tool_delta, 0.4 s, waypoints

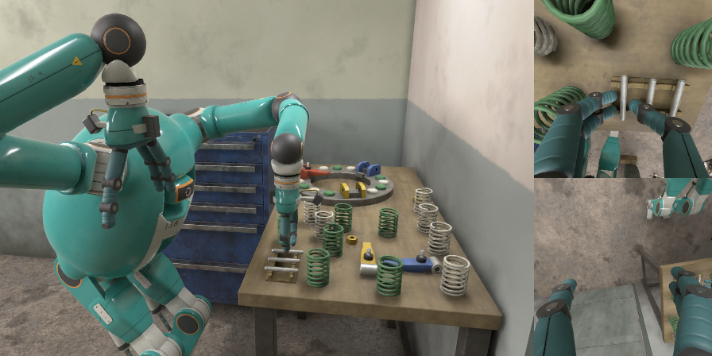R -205 218 571, 0 100 0, 29 0 96, 126, tips 0 -75 146, 12 74 147, -12 74 147. L 41 443 844, 0 100 0, -18 0 -98, 15, tips 0 16 145, 12 -16 146, -12 -16 146. Base. Camera 1287, -1 31 95, 100 2 0

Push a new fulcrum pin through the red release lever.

R500500500 L500501517500500500501t500501501i500500501m500499500
